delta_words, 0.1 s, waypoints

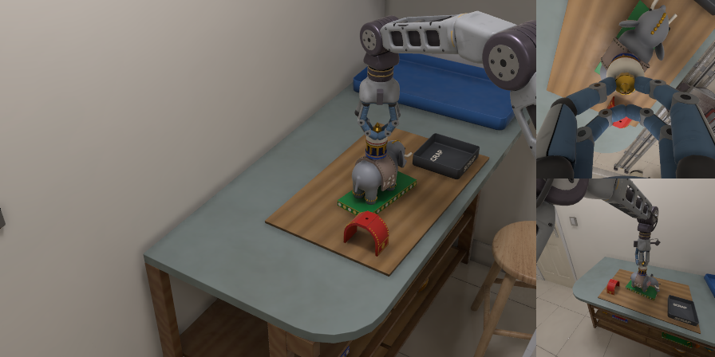R 223 905 1466, 0 100 0, 99 0 -12, 17, tips 19 -17 146, 18 17 146, -18 5 142, -18 -5 142. Base. Camera 1131, -3 58 82, 100 5 0

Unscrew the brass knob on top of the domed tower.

R right 12 away 4 ccw 41 close 14t500518492i500473487m500484491r500516491 B500500500
